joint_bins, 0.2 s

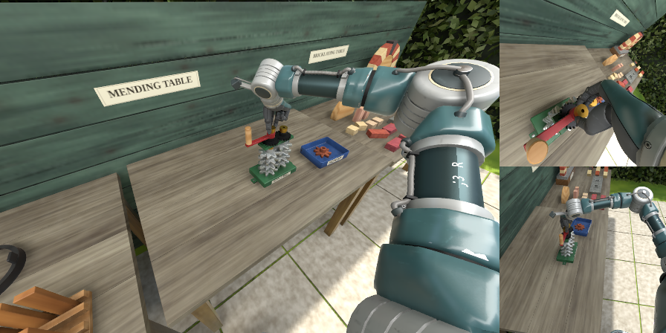R joints 121 50 -121 89 72 -79 86, 631 -326 240, 1 0 -100, 67 -74 1, 20, tips 14 29 124, 24 63 125, 7 66 125, -10 43 56, -22 42 50. Torso joints 631. Base. Head -23 42. Camera 131 -36 578, 68 -28 -68, -39 -92 0

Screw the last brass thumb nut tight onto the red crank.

123 115 130 115 133 104 163 14 129 130 126 128 127 128 128 127 127 128 128 128 128 128 128 128 128 128 128 128 128
